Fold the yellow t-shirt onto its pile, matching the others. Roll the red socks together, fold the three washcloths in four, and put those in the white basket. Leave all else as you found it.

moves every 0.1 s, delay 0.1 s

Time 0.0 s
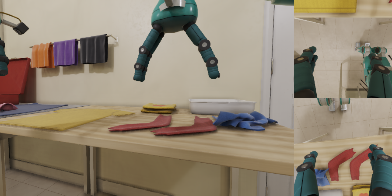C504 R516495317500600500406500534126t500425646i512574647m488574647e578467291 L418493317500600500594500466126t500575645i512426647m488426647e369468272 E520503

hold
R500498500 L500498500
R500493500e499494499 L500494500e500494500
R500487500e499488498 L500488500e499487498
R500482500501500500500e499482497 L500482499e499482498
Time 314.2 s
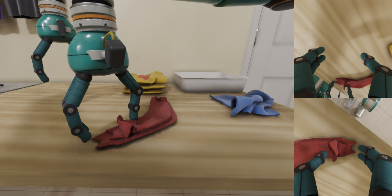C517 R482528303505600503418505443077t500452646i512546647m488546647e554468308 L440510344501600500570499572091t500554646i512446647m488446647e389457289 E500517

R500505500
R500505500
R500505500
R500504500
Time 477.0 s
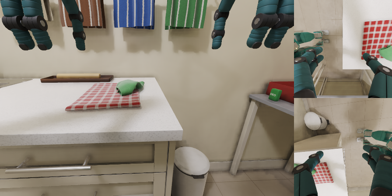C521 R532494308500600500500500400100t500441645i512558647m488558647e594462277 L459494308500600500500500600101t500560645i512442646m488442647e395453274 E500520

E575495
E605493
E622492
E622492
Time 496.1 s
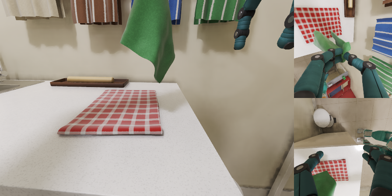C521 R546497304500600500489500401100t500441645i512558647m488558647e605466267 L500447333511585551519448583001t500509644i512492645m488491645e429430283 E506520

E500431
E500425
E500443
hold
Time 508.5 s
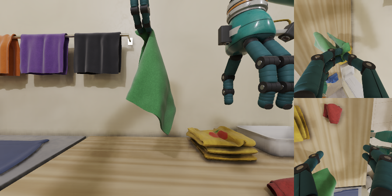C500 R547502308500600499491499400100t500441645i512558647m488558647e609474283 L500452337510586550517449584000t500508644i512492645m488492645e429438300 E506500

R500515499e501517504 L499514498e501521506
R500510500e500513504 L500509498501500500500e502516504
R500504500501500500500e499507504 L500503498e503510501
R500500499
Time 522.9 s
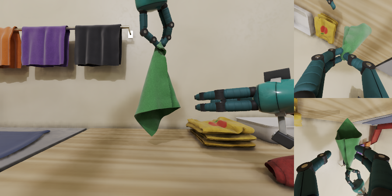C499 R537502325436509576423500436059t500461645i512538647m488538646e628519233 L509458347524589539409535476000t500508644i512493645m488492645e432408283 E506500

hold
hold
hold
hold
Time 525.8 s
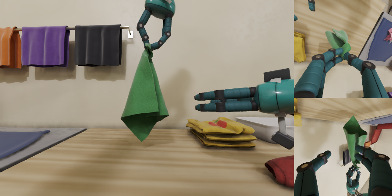C499 R537503325436509576423500436059t500461645i512538647m488538646e627519233 L502461343470595505407471479000t500509645i512493645m488493645e466420291 E506500

L496503499494500510500
L497504498494501509500e525510495
L498503498496501507500e526503489
L499499499498501505500e521502490
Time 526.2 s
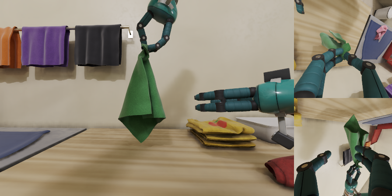C499 R537503325436509576423500436059t500461645i512538647m488538646e627519233 L500462342458591497411458482000t500509645i512493645m488493645e473424290 E506500

L499499500499500503500
L499500500e507502497
L499501500500500501500
hold
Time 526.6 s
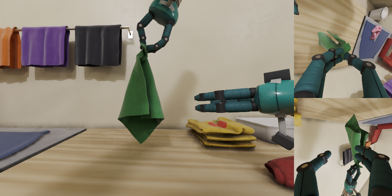C499 R537503325436509576423500436059t500461645i512538647m488538646e627519233 L499462342454589496413454483000t500509645i512493645m488493645e480425288 E506500

hold
hold
hold
hold
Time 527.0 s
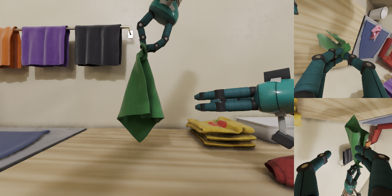C499 R537502325436509576423500436059t500461645i512538647m488538646e628519233 L499462342453588496413453484000t500509645i512493645m488493645e480425287 E506500

hold
hold
hold
hold
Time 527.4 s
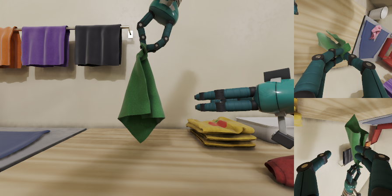C499 R537502325436509576423500436059t500461645i512538647m488538646e628519233 L499462342453588496413453484000t500509645i512493645m488493645e480425287 E506500

hold
hold
hold
hold
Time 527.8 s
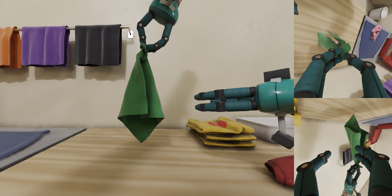C499 R537502325436509576423500436059t500461645i512538647m488538646e628519233 L499462342453588496413453484000t500509645i512493645m488493645e480425287 E506500

hold
hold
hold
hold
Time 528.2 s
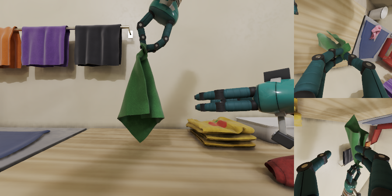C499 R537502325436509576423500436059t500461645i512538647m488538646e628519233 L499462342453588496413453484000t500509645i512493645m488493645e480425287 E506500

hold
hold
hold
hold
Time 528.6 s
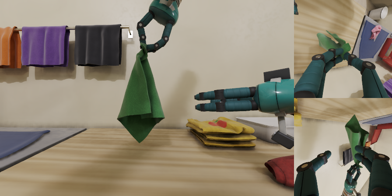C499 R537502325436509576423500436059t500461645i512538647m488538646e628519233 L499462342453588496413453484000t500509645i512493645m488493645e480425287 E506500

hold
hold
hold
hold
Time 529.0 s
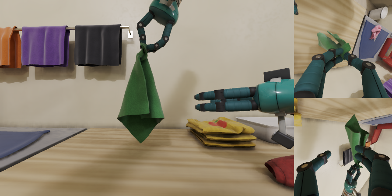C499 R537502325436509576423500436059t500461645i512538647m488538646e628519233 L499462342453588496413453484000t500509645i512493645m488493645e480425287 E506500

hold
hold
hold
hold
R496501500t500508500i500492500m500493500
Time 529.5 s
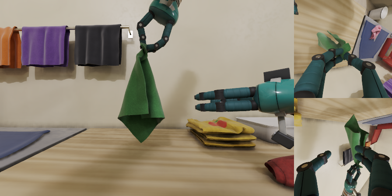C499 R537502325436509576423500436059t500461645i512538647m488538646e628519233 L499462342453588496413453484000t500509645i512493645m488493645e480425287 E506500

R490501500500499500500t500512500i500488500m500488500
R483501499501498500500t500512500m500488500
R477502499501497500500t500504499i500497499m500496499
R474502499501497501500t500503500i500497500m500498500
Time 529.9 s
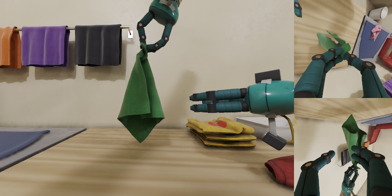C499 R532503325434509575425500434038t500472646i512527647m488527647e625522236 L499462342453588496413453484000t500509645i512493645m488493645e480425287 E506500

R473503499500497501500t500504499i500497499m500497499
R472503499500497500500t500510498i500492499m500493499
R473502499501497500500t500502500i500499500m500499500
R473502498501497501500t500498501m500500501
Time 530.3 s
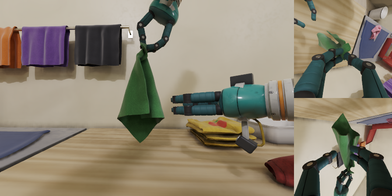C499 R519504324431507572428500431028t500478644i512523646m488523646e617529243 L499462342453588496413453484000t500509645i512493645m488493645e480425287 E506500

R473503498500497501500m500502501
R473503499500497500500
R475503499501498500500
R481502499501498500500
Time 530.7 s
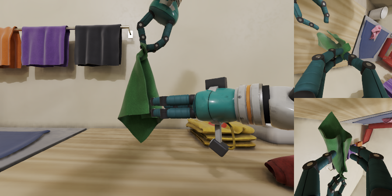C499 R507505324428506569431500428033t500474646i512525646m488525646e608535249 L499462342453588496413453484000t500509645i512493645m488493645e480425287 E506500

R488501499
R495500500e493504501
hold
hold
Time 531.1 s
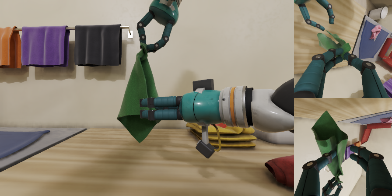C499 R503506323427506568432501427034t500474646i512525646m488525646e603538251 L499462342453588496413453484000t500509645i512493645m488493645e480425287 E506500

R500500500
hold
hold
hold
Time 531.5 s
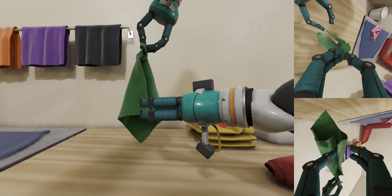C499 R503506323427506568432501427034t500474646i512525646m488525646e602538251 L499462342453588496413453484000t500509645i512493645m488493645e480425287 E506500

hold
hold
R496500503
R493500506
R490499507500499501500
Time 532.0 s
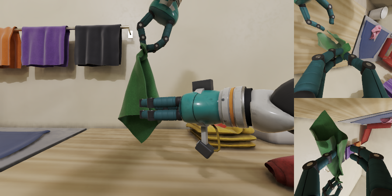C499 R503506324427506568432501427034t500474646i512525646m488525646e602538251 L499462341453588496413453484000t500509645i512493645m488493645e480425287 E506500

R489500509
R499502504499500500500 B500500500
hold
R500500503500500500500
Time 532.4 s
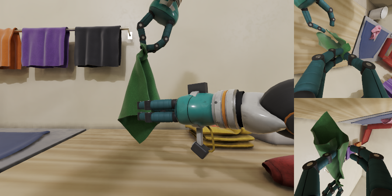C500 R503503324428507569431501428034t500474646i512525646m488525646e602534251 L501458340453588496413453484000t500509645i512493645m488493645e481421287 E506500

hold
hold
R500501503
R500501503500500500500
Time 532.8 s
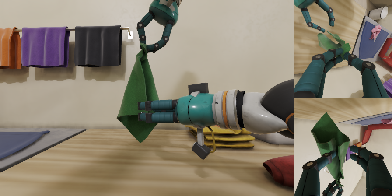C500 R503503324428507569431501428034t500474646i512525646m488525646e602534251 L501457340453588496413453484000t500509645i512493645m488493645e481421286 E506500

hold
hold
R500500502
hold
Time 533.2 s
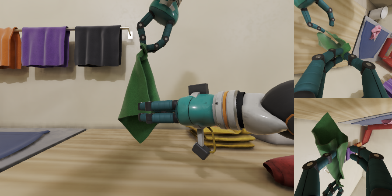C500 R503503324428507569431501428034t500474646i512525646m488525646e603534251 L501457340453588496413453484000t500509645i512493645m488493645e482421286 E506500

hold
hold
hold
hold
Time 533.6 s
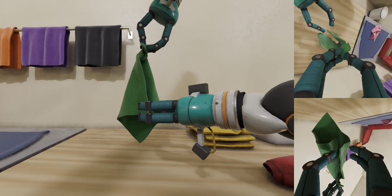C500 R503503324428507569431501428034t500474646i512525646m488525646e603534251 L501458340453588496413453484000t500509645i512493645m488493645e482421286 E506500

hold
hold
hold
hold
